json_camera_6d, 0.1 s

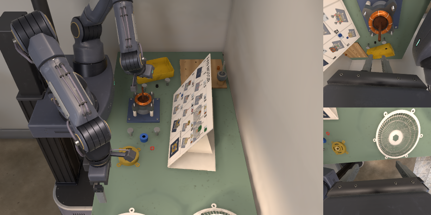R -168 220 936, 0 69 73, 0 73 -69, 110. L -74 -140 1363, 16 14 98, -97 -18 18, 26. Base. Camera 1086, 0 -69 -73
{"right": {"position": [-0.168, 0.220, 0.936], "rotation": [1.000, -0.001, -0.002, -0.001, 0.727, -0.687], "gripper": 0.110}, "left": {"position": [-0.074, -0.140, 1.363], "rotation": [-0.200, 0.974, -0.103, -0.967, -0.179, 0.184], "gripper": 0.026}, "base": [0.000, 0.000, 0.000]}

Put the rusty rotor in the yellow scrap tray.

{"right": {"position": [-0.168, 0.219, 0.936], "rotation": [1.000, -0.001, -0.002, -0.001, 0.726, -0.687], "gripper": 0.110}, "left": {"position": [-0.082, -0.113, 1.353], "rotation": [-0.347, 0.938, 0.021, -0.884, -0.334, 0.327], "gripper": 0.026}, "base": [0.000, 0.000, 0.000]}
